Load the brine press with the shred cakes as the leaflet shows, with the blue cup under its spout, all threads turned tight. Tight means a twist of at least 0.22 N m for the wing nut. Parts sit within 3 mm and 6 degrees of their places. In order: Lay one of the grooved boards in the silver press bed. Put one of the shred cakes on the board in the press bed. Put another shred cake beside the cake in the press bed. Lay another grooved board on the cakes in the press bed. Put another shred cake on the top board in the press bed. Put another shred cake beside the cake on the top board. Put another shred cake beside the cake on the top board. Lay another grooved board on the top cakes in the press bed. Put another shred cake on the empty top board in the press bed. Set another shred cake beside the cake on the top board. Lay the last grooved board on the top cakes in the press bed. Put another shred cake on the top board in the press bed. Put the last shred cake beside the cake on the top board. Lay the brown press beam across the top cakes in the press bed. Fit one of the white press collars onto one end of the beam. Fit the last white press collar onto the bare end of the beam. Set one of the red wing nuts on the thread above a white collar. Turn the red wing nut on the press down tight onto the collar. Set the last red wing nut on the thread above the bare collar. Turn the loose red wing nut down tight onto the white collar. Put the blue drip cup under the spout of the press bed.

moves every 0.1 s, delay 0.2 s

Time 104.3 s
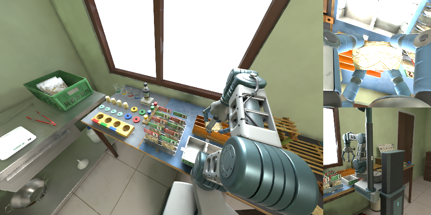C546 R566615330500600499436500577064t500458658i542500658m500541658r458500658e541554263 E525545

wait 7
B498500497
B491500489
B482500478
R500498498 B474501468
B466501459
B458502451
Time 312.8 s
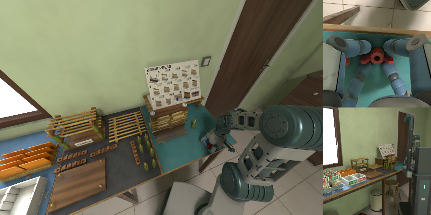C546 R580674331500600500406500534031t500475657i527500657m500525658r474500657e576553285 E525545

Rt500505500i496500500m500495500r505500500
Rt500505500i496500500m500495500r505500500
Rt500501500i496500500m500498500r505500500
Rt500499500i496500501m500500499r499500500
Ri496500500m500500499r499500499
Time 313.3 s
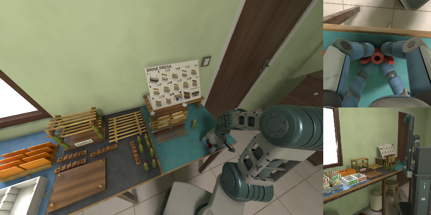C546 R580674331500600500406500534021t500480658i521500657m500521658r480500658e576553285 E525545

Rt500506498i495500498m500492497r508500497
Rt500515493i482500489m500478489r522500489
R500499500t500519490i475500484m500472484r529500484
R500491500i476500485
R498481502500499500500i477500486e503497483
R491468506500497500500i478500487m500473484
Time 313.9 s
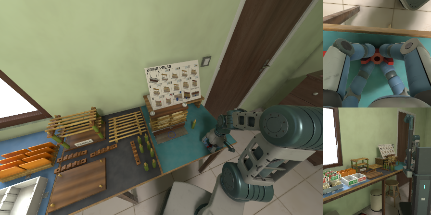C546 R580673331500600500406500534017t500482657i518500656m500519657r481500657e576553283 E525545

R484458511500496500500t500517491i476500486m500471483r528500483
R476453518500495500500t500519490i473500483m500468480r531500481
R472453521499494500500t500521488i470500480m500465477r534500477
R471453522499493501500t500522487i469500479m500464475r535500476
R470453522500493501500
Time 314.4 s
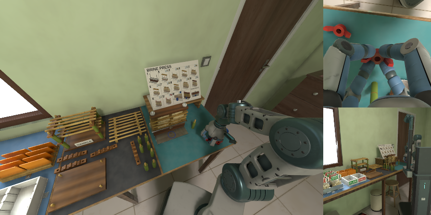C546 R571651338500600500404500526016t500483656i517500656m500519657r482500657e574552274 E525545

R470454523500493500500
R469454523500492500500
R469456526500493500500
R469459529499493500500
R470466536499494500500
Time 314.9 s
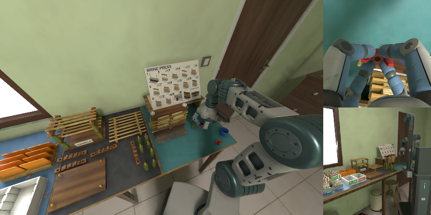C546 R555626350500600501401500513016t500483656i517500656m500519657r482500657e568552279 E525545

R471474544500496500500
R474485549
R478494549500499500500
R484499540
R489501528e481510526
